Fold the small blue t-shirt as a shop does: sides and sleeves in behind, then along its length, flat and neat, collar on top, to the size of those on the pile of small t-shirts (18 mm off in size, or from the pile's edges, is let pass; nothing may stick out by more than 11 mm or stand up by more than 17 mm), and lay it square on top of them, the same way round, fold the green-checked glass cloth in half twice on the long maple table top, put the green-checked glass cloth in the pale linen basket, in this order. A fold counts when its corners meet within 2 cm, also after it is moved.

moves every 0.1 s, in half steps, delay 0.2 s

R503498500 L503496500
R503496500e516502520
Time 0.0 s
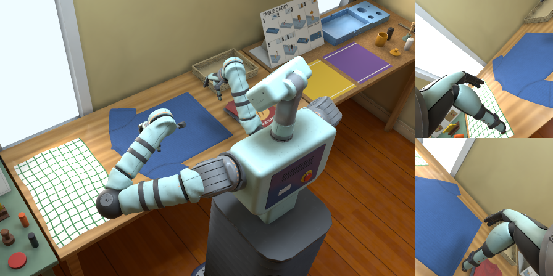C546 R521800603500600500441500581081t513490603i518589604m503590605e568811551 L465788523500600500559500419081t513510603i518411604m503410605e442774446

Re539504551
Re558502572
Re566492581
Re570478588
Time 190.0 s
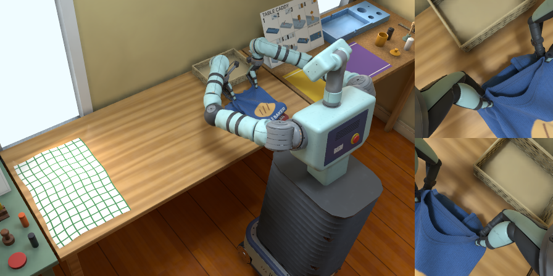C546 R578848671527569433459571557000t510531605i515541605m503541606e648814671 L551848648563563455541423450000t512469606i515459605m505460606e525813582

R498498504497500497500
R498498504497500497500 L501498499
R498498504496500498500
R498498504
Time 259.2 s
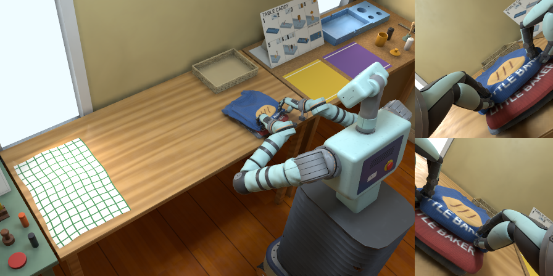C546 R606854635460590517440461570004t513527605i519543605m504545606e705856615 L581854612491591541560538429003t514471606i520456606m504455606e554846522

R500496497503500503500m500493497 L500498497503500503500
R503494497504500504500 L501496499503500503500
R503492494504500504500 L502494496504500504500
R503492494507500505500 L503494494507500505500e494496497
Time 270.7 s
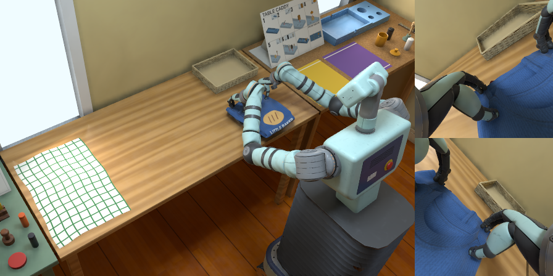C546 R586855664496599489428505570045t513510605i518568605m503568605e669835626 L557855639512599505577494437046t513490605i517431605m504431605e565835551

R496500501t500505500i500495500m500495500 L498502504499508496500t500495500i500505500m500505500
R496500501499502499500t500504500m500498500 L498500504499510496500t500499500i500501500m500500501
R499500501t501515498i499491499m500495499 L500500503499508499500t501489498i500507499m500503500
R500500500t502525493i499484496m500492498 L501500501499504499500t501478495i500514497m500506499
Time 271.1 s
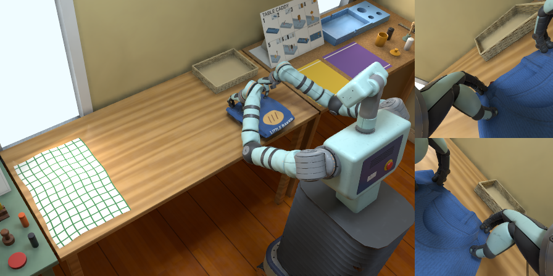C546 R585855664496599489429505570038t513513604i518564605m503565605e668834627 L556855640513599504575493434038t513486604i517436605m503436604e564834551

Rt502521494m500492498 Lt502475493i500516496m500507498
Rt500509498i500493499m500494500 Lt501485496i500510498m500506499
R501496499t499497502i500501502 Lt500498500i500502500m500504500
Rt499493503i501503502 Lt499506503i500497502m500502501
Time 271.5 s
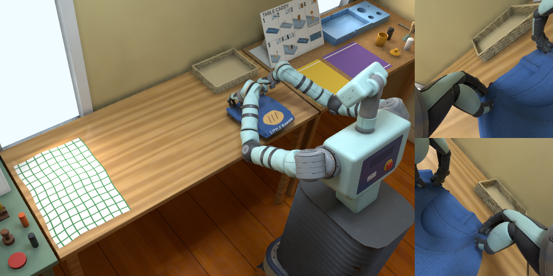C546 R585855665497599488429506571007t514534600i517550602m503557603e668834627 L556855640514599503572492432011t514468601i517448603m503441603e564834552

Rt499494503m500498501 Lt499508503
Lt499505502m500502501
Rt500499501m500498500 Lt500502501i500500501
Rt500501500i500499500m500498500
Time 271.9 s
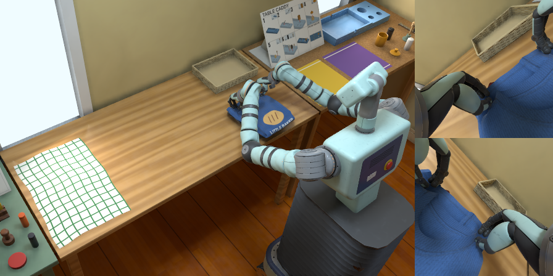C546 R585855665497599488429506571010t513530602i518551604m503555604e668834627 L556855640514599503572491431008t514468602i517449603m503444604e564834552

Rt500501500
Rt500499500i500500501 Lt500501501
Rt500498501 Lt499502501i500499500
R503494497t500497501i500502501m500501500 L503496497t499503501i500498500m500500501
R503486497t500492501i500508501m500506501 L503486497t499509501i500492501m500495501
R501480499t500485501i500514501m500513501 L503480497t500515501i500486501m500489501
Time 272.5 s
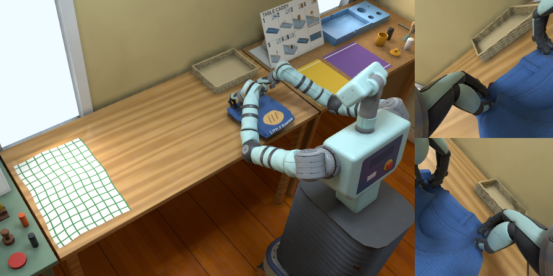C546 R585855665497599488429506571011t513528604i518551605m503553605e668834627 L556855640514599503572491431011t513471603i517449604m503446604e564834552

R502480496t500484500i500515500m500514500 L502480496501500501500t500516501i500485501m500487500
R503484494501500501500 L503484494503500503500
R504488496503500503500 L503490494503498503500
R506492495503500503500i500502500 L505494493503498503500t500503500
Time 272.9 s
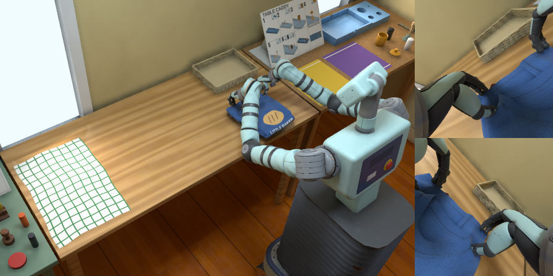C546 R585852665497599488429506571038t513514604i518565606m503566605e667833627 L556852640514599504572492431038t513485605i517435606m503434605e564833552

R506496495503500503500 L506496495503498503500
R504498496503500503500 L504498496503498503500
R503500494503500503500 L503498494503498503500
R503500494 L503500494
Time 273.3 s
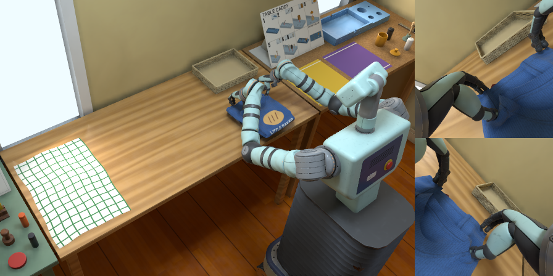C546 R585851664494599490429503571045t513511604i518568605m503568605e669834627 L557851639512599506574495432045t513489605i517432606m503432605e564834551

R503504497 L503502497501500501500
R501506499 L501506499
R501508499 L500508497
R501508499 L500508497
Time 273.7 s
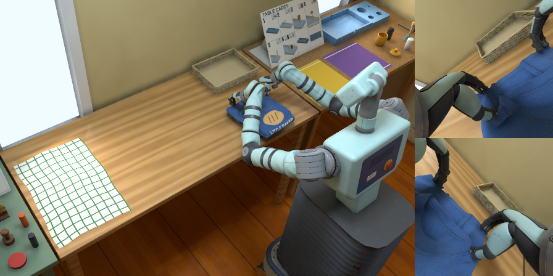C546 R586852664493599491429501571045t513511604i518568605m503568605e670835627 L557852639510599507574497433045t513490605i517432606m503432605e564835550

R502506496 L503506497
R502504496 L503506497
R501504499 L501506499
R501502499
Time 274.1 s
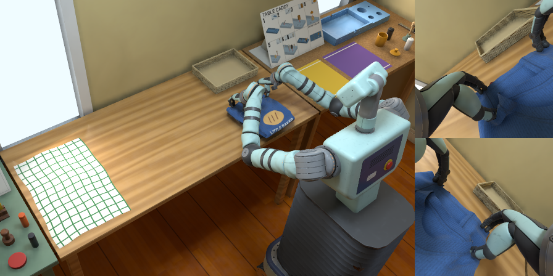C546 R586855664493599491429502571045t513511604i518568605m503568605e670836626 L557855639510599507574497433045t513490605i517432606m503431605e564836549

Rt499499501
L501502499
R501500499
Rm500500501 Lm500500501
R501498499 L500498497
R500492500 L500494497
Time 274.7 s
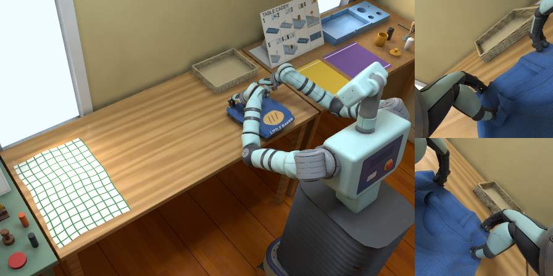C546 R586855664493599491429501571045t513511605i518568605m503569605e670837626 L557855639510599508574498433045t513490605i517432606m503431605e564837549

R500486500 L500488500
R500478500 L500478500
R500472497 L501470499e494484508
R500470497 L501468499e493482510
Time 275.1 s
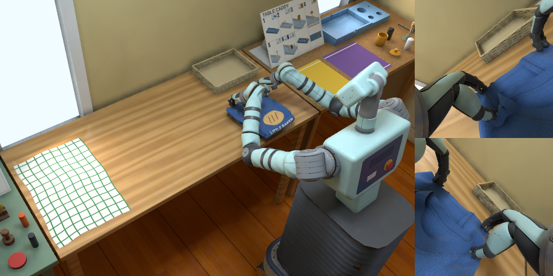C546 R586854664493599491429502571046t512510605i518568605m503569606e670836626 L557854639510599507574497433045t513490605i517432606m503432606e564836550

R501470499 L501470499499500499500
R503474497497502497500 L502474496497504497500
R506476495495504494500 L506476495495506494500
R509476492492504494500 L507476493495506491500
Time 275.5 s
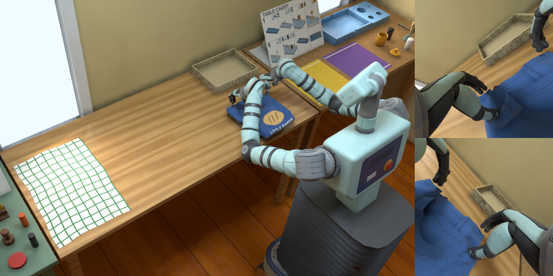C546 R585848664494599491430502571046t512510605i518568605m503569606e669834627 L557848639511599506574496432046t513490605i517432606m503431606e563833551

R512476489492502494500 L509478489496506493500
R515480484492502494500 L513480485495506494500
R516482482492504494500 L515480484493506493500
R519482482493504493500 L515482484493506493500
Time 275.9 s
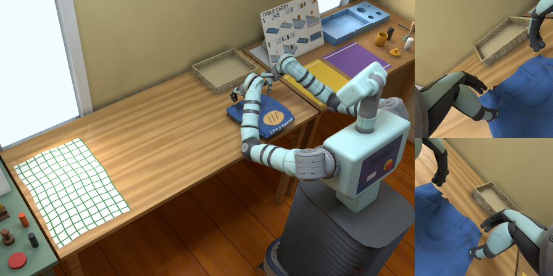C546 R587844662498599485431509572046t512510605i518568605m503569606e667831628 L558844637516599502570490429046t513490605i517432606m503431606e563832553

R516486482495502494500 L513486485495506494500
R512490486494502497500 L513490488
R509492492 L509494492499502499500
R506494495499500499500
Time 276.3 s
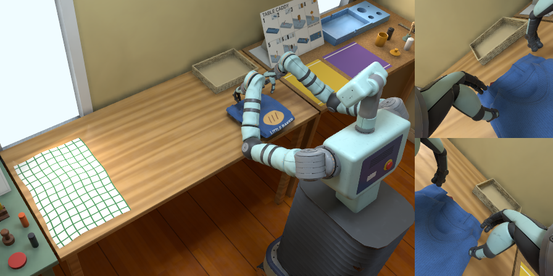C546 R591841659501598480434516573046t512510605i518568605m503569606e666831628 L561841634521598497566484427046t513490605i517432606m503431606e564831554

L502496496499500499500
hold
hold
R500500497t500503499i500495500m500494499 L501500499501498501500t500495500i500505500m500505500
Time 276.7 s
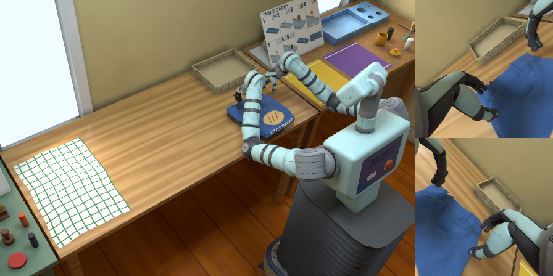C546 R592840658502598479434517573046t512510605i518568605m503569606e666831627 L562840634522597496566482427046t513490605i517432606m503431606e564831554

R501502499501500501500t500509499 L501502499
R501506499503502503500t500504500i500495500m500494500 L501504499503498503500t500495500i500505500m500506500
R500510500504502504500t500504500i500495500m500495500 L500506500504496504500t500496500i500505500m500505500
R500512500504502504500t500499500i500499500m500501500 L500510500506496503500t500496500
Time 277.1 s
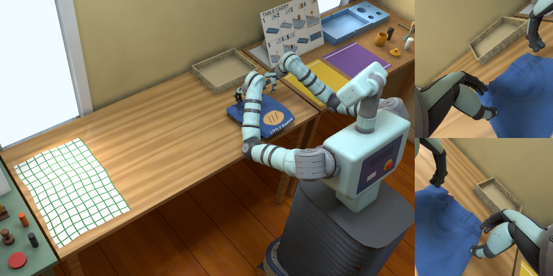C546 R592841658501598480434516573037t512515604i518564605m503564605e666832627 L562841634521598497566483427038t513486605i517436606m503436606e564832553

R501512501507504505500t501505499i500497499m500499499 L500512500504496504500i500503499m500502499
R501514501507504505500t500502500i500498500m500499500 L500514500505494506500t500493499i500506499m500503499
R500514500505502506500m500499500 L501514499505494506500t500499500i500501500m500501500
R501514499505502506500t500506499i500495500m500497500 L501514499505494506500i500499500
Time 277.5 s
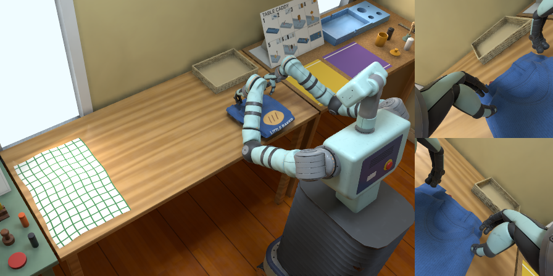C546 R591845659498599484436511576031t513518604i518561605m503562605e668834627 L562844635518598501569488429029t513482605i517441605m503440605e564834552

R501516499506502503500t500501500i500499500m500499500 L501514499507494505500
R501516499506502503500t500506499i500497499m500498500 L501516499504496504500t500501500
R501516499504502504500t500498500i500502500m500500501 L501516499504496504500
R501514499503502503500 L503516497
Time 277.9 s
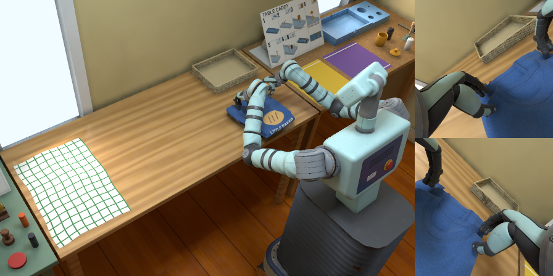C546 R591849659495599488436506577025t513521604i518558605m503559605e671837626 L562848635514599506573494432028t513481605i517441605m503441605e565837550

R503514497t500497501m500501500 L502516496
R502514496 L500516497
R500512497 L501514499
R500508497 L501510499
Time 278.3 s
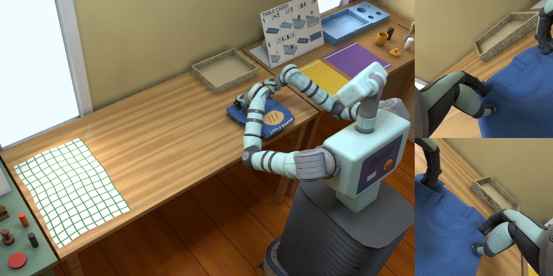C546 R591853659493599490437503578027t513519604i518559605m503560605e673840625 L562853635512599508574496433028t513481604i517440605m503441605e565839548

R501506499 L501506499
hold
L501502499
hold
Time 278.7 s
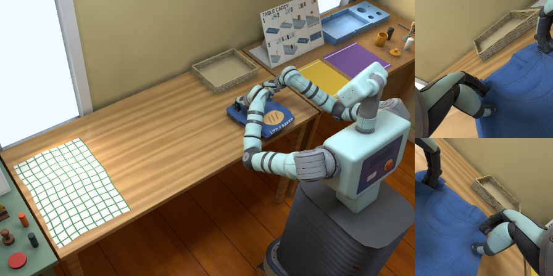C546 R591855659493599490437503578028t513519605i518559605m503560605e673841624 L562855635512599508574496433028t513481604i517440605m503441605e565840547

hold
R503498497506500503500t500502500m500499500 L504500496503500506500t500499500m500501500
R505498493510500505500t500506500i500496500m500495500 L507498493505500512500t500495500i500504500m500505500
R506498492510500505500 L507498493504500510500
R506498492507500505500t500505500i500496500m500495500 L506498495503498506500t500496500i500504500m500505500
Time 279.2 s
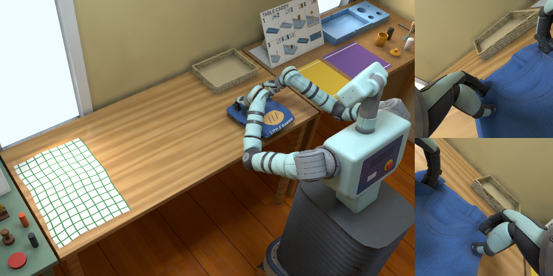C546 R591855659492599491437502578027t513519605i518559605m503560605e674841624 L562855635511599509574498433028t513481604i517440605m503441605e565840546

R505500493506500503500t500505500i500496500m500495500 L506500495503500503500t500496500i500504500m500505500
R506500495t499505500i500496500m500495500 L506500495503500503500i500504500m500505500
R506500495501500501500t499505500i500495500m500495500 L506500495t500497500i500504500m500505500
R503500494t499505500i500495500m500495500 L506500495501500501500t500497500i500504500m500505500
